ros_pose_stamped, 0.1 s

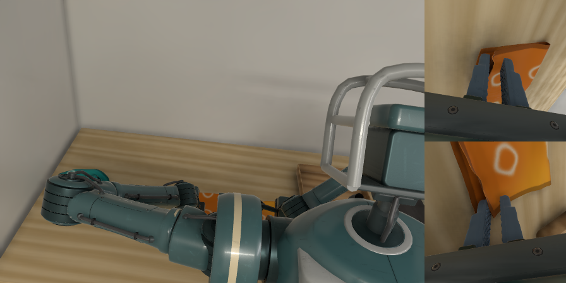R 422 61 824, 56 7 -83, 83 -1 56, 16. L 425 309 825, 56 -7 -83, 83 -1 56, 16. Base. Camera -428 264 1675, 82 0 -57, 6 -99 8
right_pose: {position: {x: 0.4219, y: 0.0608, z: 0.8235}, orientation: {x: 0.673, y: 0.679, z: 0.232, w: 0.182}}
right_gripper: {position: 0.0155}
left_pose: {position: {x: 0.4246, y: 0.3086, z: 0.8245}, orientation: {x: 0.686, y: 0.665, z: 0.185, w: 0.230}}
left_gripper: {position: 0.0155}
base: {forward: 0.0000, left: 0.0000, turn_left: 0.000}

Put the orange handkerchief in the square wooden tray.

right_pose: {position: {x: 0.4192, y: 0.0618, z: 0.8245}, orientation: {x: 0.673, y: 0.678, z: 0.232, w: 0.182}}
left_pose: {position: {x: 0.4224, y: 0.3087, z: 0.8245}, orientation: {x: 0.685, y: 0.665, z: 0.185, w: 0.230}}
